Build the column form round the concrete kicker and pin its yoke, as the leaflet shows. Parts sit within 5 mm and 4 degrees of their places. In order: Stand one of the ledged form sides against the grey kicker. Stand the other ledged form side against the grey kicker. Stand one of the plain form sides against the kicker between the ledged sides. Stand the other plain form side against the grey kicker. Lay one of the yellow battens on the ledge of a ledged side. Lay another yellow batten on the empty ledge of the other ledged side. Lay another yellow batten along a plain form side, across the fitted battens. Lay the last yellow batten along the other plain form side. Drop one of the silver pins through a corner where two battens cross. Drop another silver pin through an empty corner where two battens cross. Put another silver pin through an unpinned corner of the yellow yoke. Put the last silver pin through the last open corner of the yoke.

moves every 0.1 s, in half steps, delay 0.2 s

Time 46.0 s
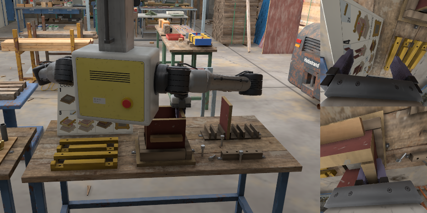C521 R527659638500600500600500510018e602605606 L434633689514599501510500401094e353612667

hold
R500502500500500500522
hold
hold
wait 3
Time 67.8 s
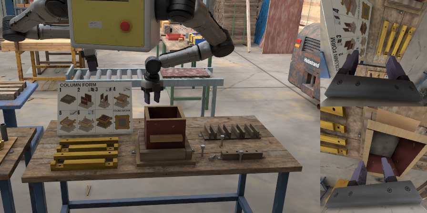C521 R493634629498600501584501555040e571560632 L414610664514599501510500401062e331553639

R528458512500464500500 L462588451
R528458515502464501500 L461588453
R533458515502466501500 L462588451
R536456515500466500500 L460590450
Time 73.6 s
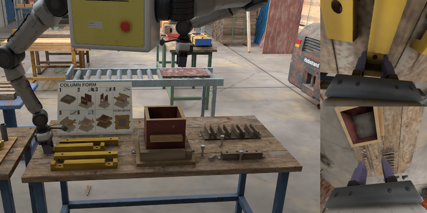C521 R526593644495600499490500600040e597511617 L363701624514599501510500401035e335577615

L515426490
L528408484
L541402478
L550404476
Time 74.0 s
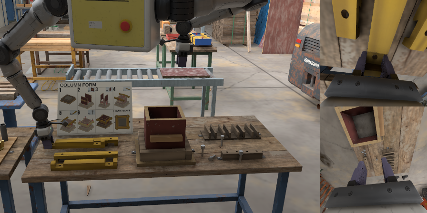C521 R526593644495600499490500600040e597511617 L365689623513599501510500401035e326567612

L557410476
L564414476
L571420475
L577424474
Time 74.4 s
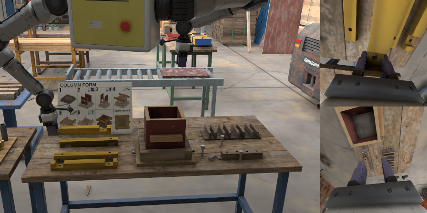C521 R526593644495600499490500600040e597511617 L376669617513599501510500401035e321557610

L582432473e505510503
L587438473
L591446474
L597454472
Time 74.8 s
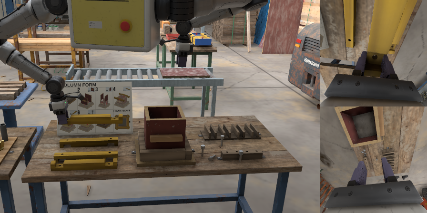C521 R526593644495600499490500600040e597511617 L393653612513599501510500401035e322559610

L599462472
L602468471
L603478469
L605486466
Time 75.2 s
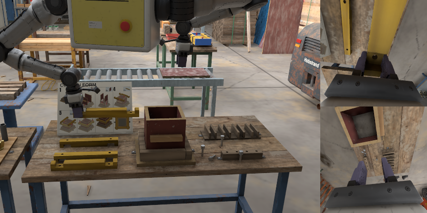C521 R526593644495600499490500600040e597511617 L414643606513599501510500401035e332576607

L605494466e592586483
L605500466
L604508467
L603514465500500496500
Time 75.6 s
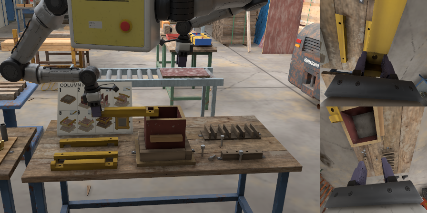C521 R526593644495600499490500600040e597511617 L436641598513599501510500401035e352595603

L602522466
L599528472
L597540479
L590552491e589524496
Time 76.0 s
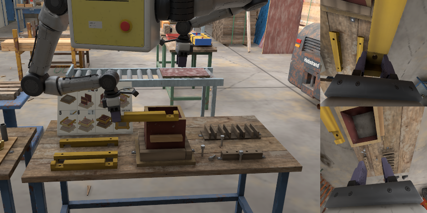C521 R526593644495600499490500600040e597511617 L459645591514599501510500401035e374607597

L569560514e568514511
L546562535
L520552540
L505534534
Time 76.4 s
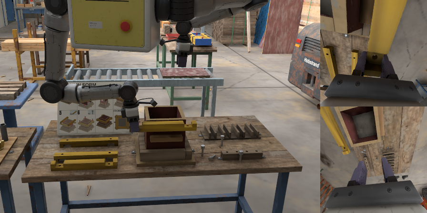C521 R526593644495600499490500600040e597511617 L477657591513599501510500401035e390610598

L499516521
hold
L499500502
hold
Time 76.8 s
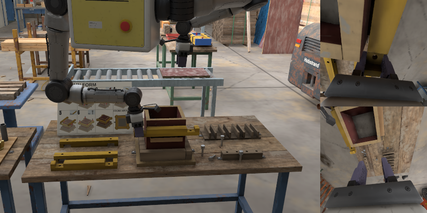C521 R526593644495600500490500600040e597511617 L478663597514599501510500401035e391610600

hold
hold
L501502503
L500506504
L500506507
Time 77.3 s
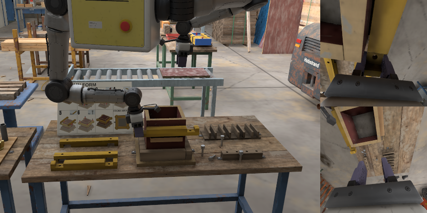C521 R526593644495600499490500600040e597511617 L478663597514599501510500401035e390610600

L501504505
L501506503
L500506500
L499504502
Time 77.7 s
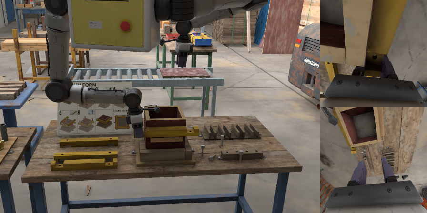C521 R526593644495600499490500600040e597511617 L478665598514599501510500401035e390610601

hold
hold
L500500500499500502514
hold
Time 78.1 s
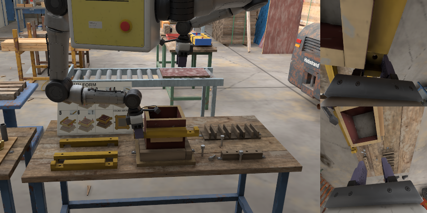C521 R526593644495600499490500600040e597511617 L478665598514599501510500400035e390610601

hold
L500502500
hold
hold
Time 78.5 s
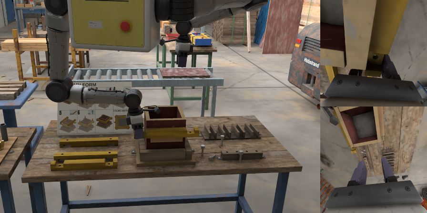C521 R526593644495600499490500600040e597511617 L478666598514599501510499400049e391610601

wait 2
L500478500
L497456501
L488452500
L473462498
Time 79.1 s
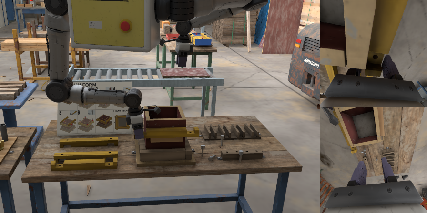C521 R526593644495600499490500600040e597511617 L478662598514599501510499400049e390610601

L442482491
L414502487
L397516484
L395522483e402464496
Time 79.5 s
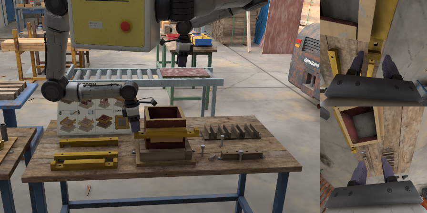C521 R526593644495600500490500600040e597511617 L469656597514599501510499401049e378608600

L397528484e405458498
L397532484e412456495
L398534482e417454494
L398536482
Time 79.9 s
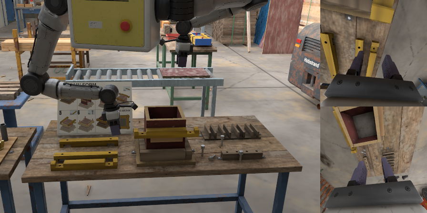C521 R526593644495600500490500600040e597511617 L447661594514599501510500400049e358599599

L399538485
L399542485
L401544486
L403544486
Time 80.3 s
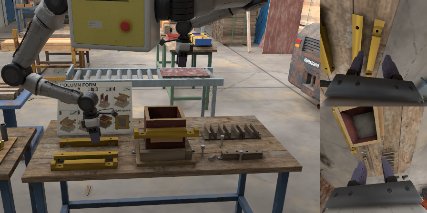C521 R526593644495600499490500600040e597511617 L424669590514599501510499400049e342588598

L402544485
L403544483
L406544485
L412544486e482480499
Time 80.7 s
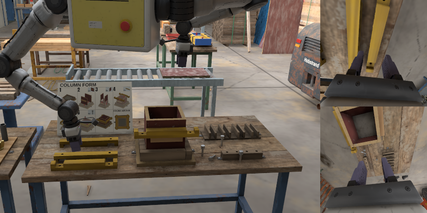C521 R526593644495600499490500600040e597511617 L403679587514599501510499400049e334580596

L431534491
L454520495
L479510496
hold
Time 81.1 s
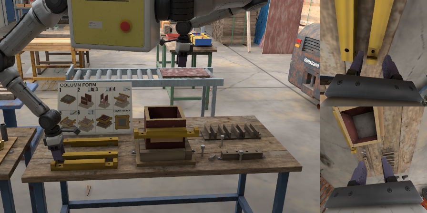C521 R526593644495600499490500600040e597511617 L386687585514599501510499400049e331577595

hold
hold
L500514500
L500532500
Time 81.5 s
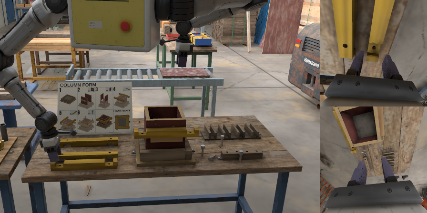C521 R526593644495600499490500600040e597511617 L384688584514599501510499400049e331576595

L503544499
L503548499
L502542501
L500532500
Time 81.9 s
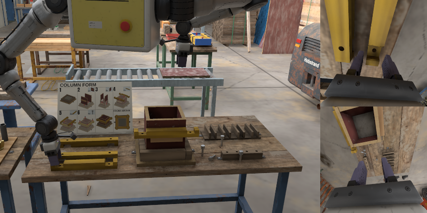C521 R526593644495600499490500600040e597511617 L384695584514599501510499400049e335582593

L499516502
L500504500
hold
L500500500502500501460
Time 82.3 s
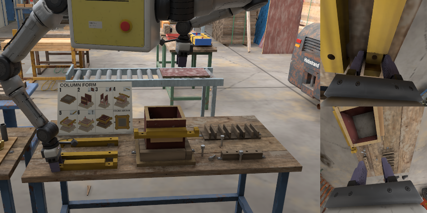C521 R526593644495600499490500600040e597511617 L384701584514599501510499400049e338585593

L500500500502500501460
L500500500500500500460
L500500500500500500460
L500500500500500500464
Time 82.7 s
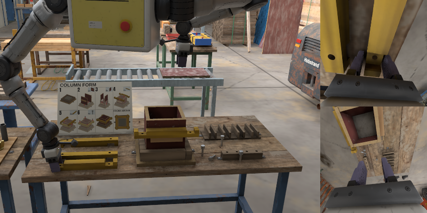C521 R526593644495600499490500600040e597511617 L384701584513599501510500400041e338585592

hold
hold
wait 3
L499478502
L501452505
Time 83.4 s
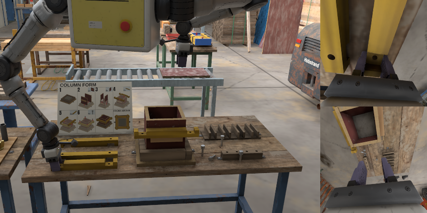C521 R526593644495600499490500600040e597511617 L384701584513599501510500401035e338585592

L504426512
L512408519
L519400530
L523402542e468450541
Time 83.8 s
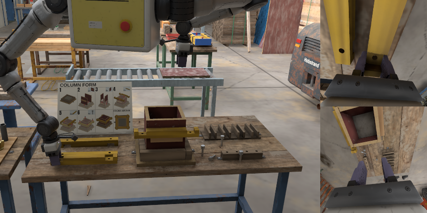C521 R526593644495600499490500600040e597511617 L385689586513599501510500400035e330576596

L530410551
L536416557
L542422561
L546426568
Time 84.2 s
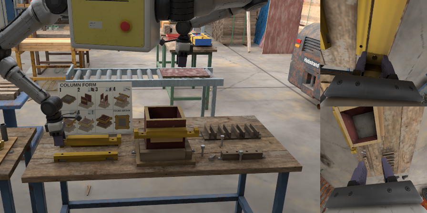C521 R526593644495600500490500600040e597511617 L391668595513599501510500400035e325567604

L548432571
L551440573
L557446575
L561452577
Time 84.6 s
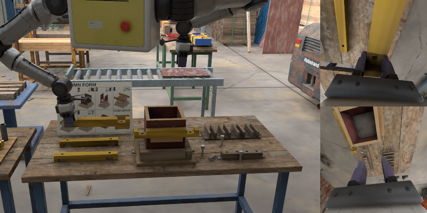C521 R526593644495600500490500600040e597511617 L400653610512599501510500400035e325565612

L564458576
L568464577
L573472577
L575480576e559536557
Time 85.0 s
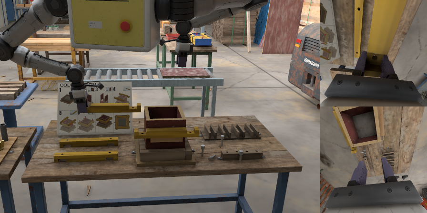C521 R526593644495600500490500600040e597511617 L414643626513599501510500400035e332571621

L579488574
L583496572
L587506565
L588516559
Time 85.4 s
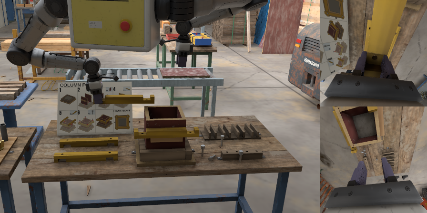C521 R526593644495600500490500600040e597511617 L431639643513599501510500400035e347580633

L590526552
L590536545
L590546534
L588554521
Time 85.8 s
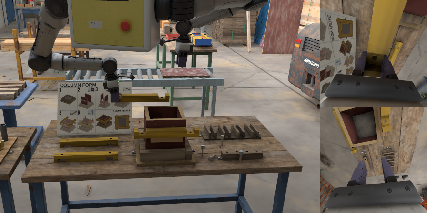C521 R526593644495600499490500600040e597511617 L450644655512599501510500401035e367588641

L580564504
L568566488
L544554478
L522536476
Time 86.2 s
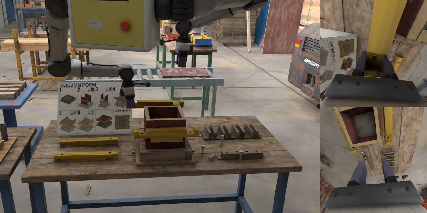C521 R526593644495600499490500600040e597511617 L468656659512599501510500401035e386595641

L505518484
hold
hold
hold
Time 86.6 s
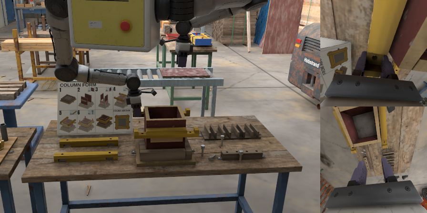C521 R526593644495600499490500600040e597511617 L473663655513599501510500400035e389597638

L498500499499500497500
hold
L500504496501500498500
L502510492
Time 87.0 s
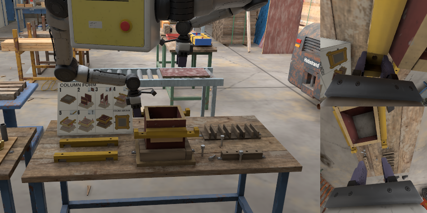C521 R526593644495600499490500600040e597511617 L473663654513599501510500400035e389597638

L502512492
L501508498
hold
hold
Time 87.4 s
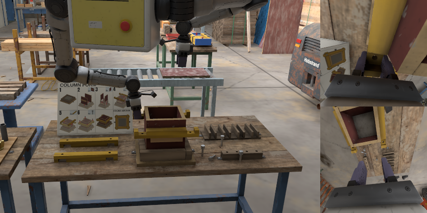C521 R526593644495600499490500600040e597511617 L473665653514599502510500400035e389598637

L500502500500500500514
hold
hold
hold
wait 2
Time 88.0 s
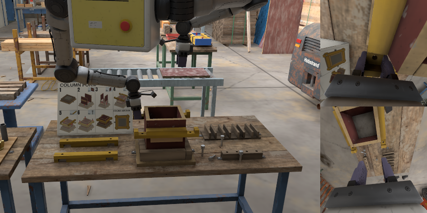C521 R526593644495600499490500600040e597511617 L473665653514599501510500400043e389598637

hold
hold
L500480500
L498462499
L493454500501500503500
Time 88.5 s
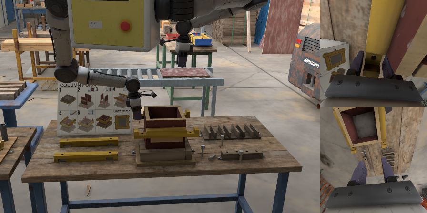C521 R526593644495600499490500600040e597511617 L473664653514599501510500400049e389598637

L485458498500500504500
L466472494499500506500
L447490491498500511500
L437504488497500512500
